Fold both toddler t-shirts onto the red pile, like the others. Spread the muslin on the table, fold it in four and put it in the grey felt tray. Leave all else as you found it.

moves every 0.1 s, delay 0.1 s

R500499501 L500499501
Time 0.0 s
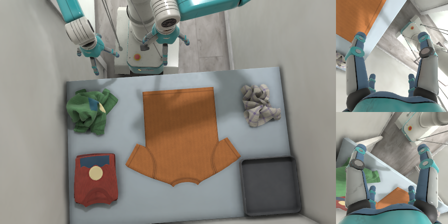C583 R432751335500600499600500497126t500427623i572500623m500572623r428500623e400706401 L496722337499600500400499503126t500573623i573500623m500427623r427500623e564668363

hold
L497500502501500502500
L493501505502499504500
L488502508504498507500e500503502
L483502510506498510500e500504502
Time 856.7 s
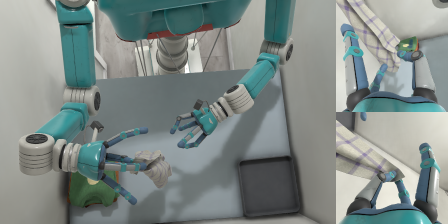C583 R483651239599514492511403477000t500504621i575500622m500509627r416500618e433705283 L506707255416517449446477581034t500524623i590500614m500476623r404500608e593729333

R496500504499495500500 L493501502499504501500
R496500504500495500500e492499499 L493501501499504501500e504495494
R496500503500496500500e489499500 L495501501500504501500
R496500503500497500500e490499500 L496501501500504501500
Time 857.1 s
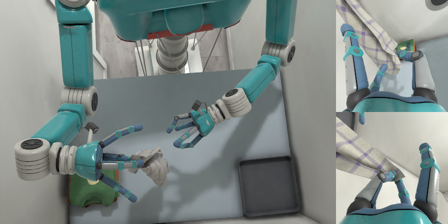C583 R481652241599514499513403478000t500504621i575500622m500509627r416500618e430704283 L503708255413515453451477584034t500524623i590500614m500476623r404500608e595728331

R498500503500497500500 L496500501500503501500
R499499503 L497499501500502501500
R499498502500499500500 L498499501
hold
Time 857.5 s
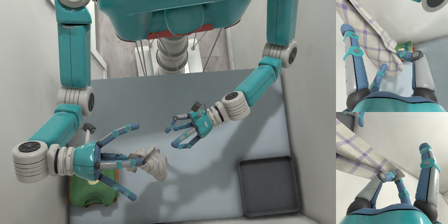C583 R481652241599514501514403478000t500504621i575500622m500509627r416500618e429704283 L502709255411514456454476586034t500524623i590500614m500476623r404500608e595727330

hold
hold
R500499501
hold
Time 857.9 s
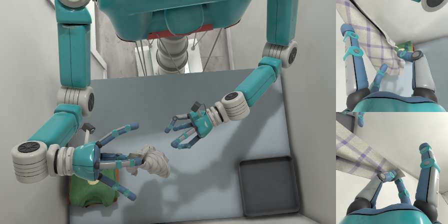C583 R480652241599514502514403478000t500504621i575500622m500509627r416500618e429704283 L502709255411514456454476586034t500524623i590500614m500476623r404500608e595727329

L500498502
hold
hold
hold
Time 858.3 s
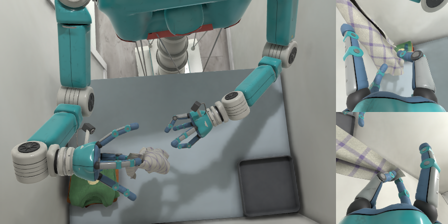C583 R480653241599514502514403478000t500504621i575500622m500509627r416500618e429704283 L502709256411514456454476586034t500524623i590500614m500476623r404500608e595727330

hold
hold
hold
hold
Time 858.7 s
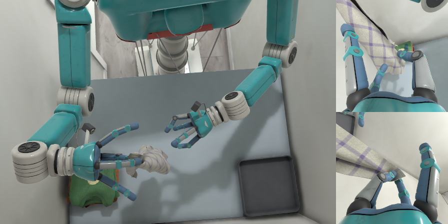C583 R480653241599514502514403478000t500504621i575500622m500509627r416500618e429704283 L502709256411514456454476586034t500524623i590500614m500476623r404500608e595727330

hold
hold
hold
hold
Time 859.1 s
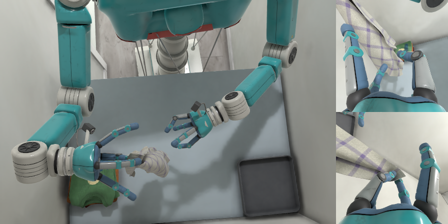C583 R480653241599514502514403478000t500504621i575500622m500509627r416500618e429704283 L502709256411514456454476586034t500524623i590500614m500476623r404500608e595727330

hold
hold
hold
hold
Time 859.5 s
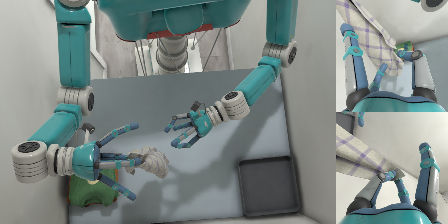C583 R480653241599514502514403478000t500504621i575500622m500509627r416500618e429704283 L502709256411514456454476586034t500524623i590500614m500476623r404500608e595727330

hold
hold
hold
hold
